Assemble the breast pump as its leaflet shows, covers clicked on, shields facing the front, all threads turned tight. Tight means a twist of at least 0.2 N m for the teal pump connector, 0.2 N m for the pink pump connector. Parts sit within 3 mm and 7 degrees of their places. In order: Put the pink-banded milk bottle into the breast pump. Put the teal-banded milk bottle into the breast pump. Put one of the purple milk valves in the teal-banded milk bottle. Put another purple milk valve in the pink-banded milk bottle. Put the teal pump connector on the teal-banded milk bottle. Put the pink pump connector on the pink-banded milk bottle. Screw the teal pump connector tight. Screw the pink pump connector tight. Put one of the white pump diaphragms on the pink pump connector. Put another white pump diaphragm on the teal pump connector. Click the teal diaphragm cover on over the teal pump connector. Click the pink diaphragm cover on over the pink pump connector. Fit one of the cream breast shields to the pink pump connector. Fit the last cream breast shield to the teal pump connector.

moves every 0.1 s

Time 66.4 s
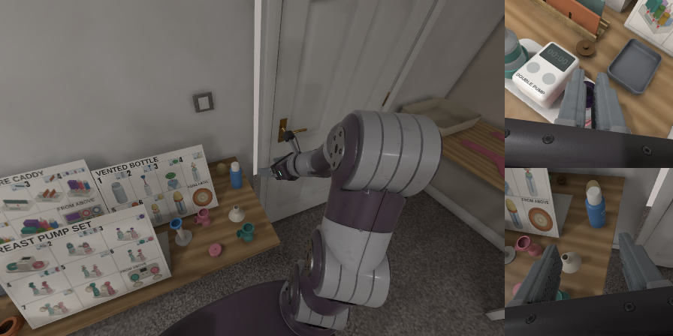C545 R513624373448564557574500568065e536537294 L283669266435557550561500579013e372588238

L501503499
L501501500
hold
hold
L502500500500500500513
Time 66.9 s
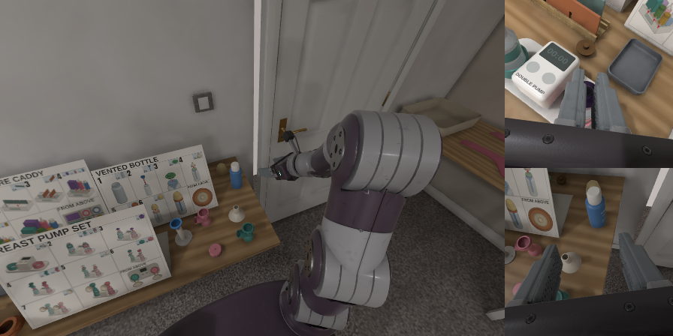C545 R513624373448564557574500568065e535537294 L283669266435557550561500579013e372589238

L502499500
L502496499
L503490498
L506482496
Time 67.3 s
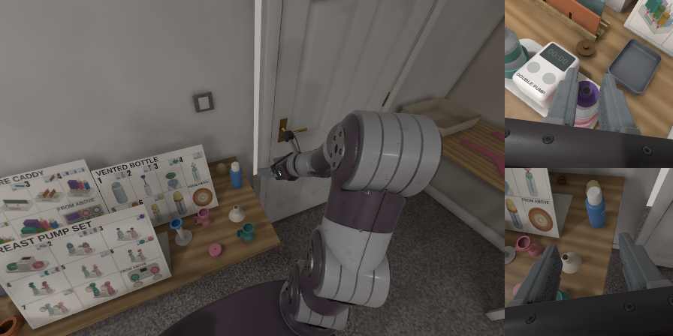C545 R513624373448564557574500568065e536537294 L284668265435557550561500579026e373588238

L509476494
L513472491
L515472489
L513477491
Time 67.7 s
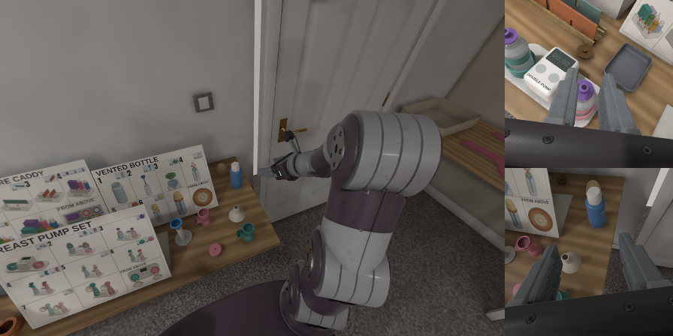C545 R513624373448564557574500568065e536537294 L288657262435557550561500579026e377577236

L510485493
L506492496
hold
hold
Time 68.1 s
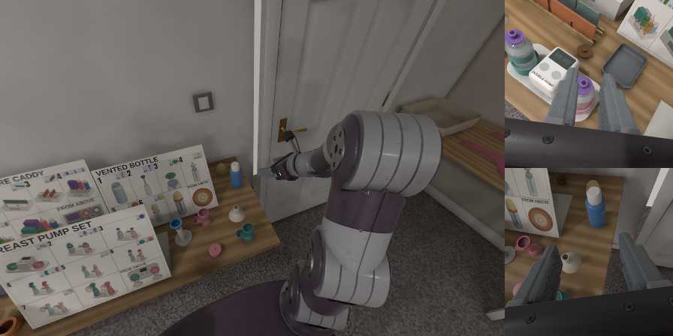C545 R513624373448564557574500568065e535537294 L291653260435557550561500579026e379574235

hold
R501493502 L509498504500502500500
R500485505 L519498508499504500500
R498474508 L533499514498507499500
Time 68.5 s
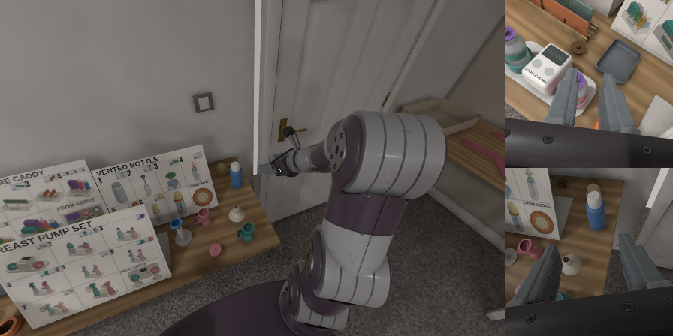C545 R513620375448564557574500568065e535536292 L296653262437558552564501577026e381572236

R497466511 L545500519497512497500
R497460514 L552500522495517496500
R496458514 L555501523494520496500
R496458514 L557501524494522496500
